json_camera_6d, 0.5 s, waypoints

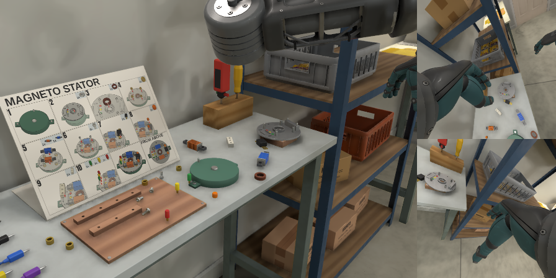R 539 -108 1125, 0 91 41, -28 -39 88, 96, tips 15 -12 123, 21 106 124, 4 106 125, -13 107 122. L 182 -333 1005, -3 93 37, -35 33 -87, 25, tips 15 -27 124, 24 -67 126, 6 -67 125, -10 -40 66. Base. Camera 529, 1 -91 -41
{"right": {"position": [0.539, -0.108, 1.125], "rotation": [-0.961, 0.109, -0.254, -0.277, -0.393, 0.877], "gripper": 0.096, "thumb": [0.015, -0.012, 0.123], "index": [0.021, 0.106, 0.124], "middle": [0.004, 0.106, 0.125], "ring": [-0.013, 0.107, 0.122]}, "left": {"position": [0.182, -0.333, 1.005], "rotation": [0.935, 0.155, -0.318, -0.353, 0.333, -0.874], "gripper": 0.025, "thumb": [0.015, -0.027, 0.124], "index": [0.024, -0.067, 0.126], "middle": [0.006, -0.067, 0.125], "ring": [-0.010, -0.040, 0.066]}, "base": [0.000, 0.000, 0.000]}

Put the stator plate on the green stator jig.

{"right": {"position": [0.539, -0.108, 1.125], "rotation": [-0.961, 0.109, -0.255, -0.277, -0.392, 0.877], "gripper": 0.096, "thumb": [0.015, -0.012, 0.123], "index": [0.021, 0.106, 0.124], "middle": [0.004, 0.106, 0.125], "ring": [-0.013, 0.107, 0.122]}, "left": {"position": [0.257, -0.375, 1.125], "rotation": [0.589, 0.341, -0.732, -0.802, 0.138, -0.581], "gripper": 0.025, "thumb": [0.015, -0.027, 0.125], "index": [0.024, -0.067, 0.126], "middle": [0.006, -0.067, 0.125], "ring": [-0.010, -0.040, 0.066]}, "base": [0.000, 0.000, 0.000]}
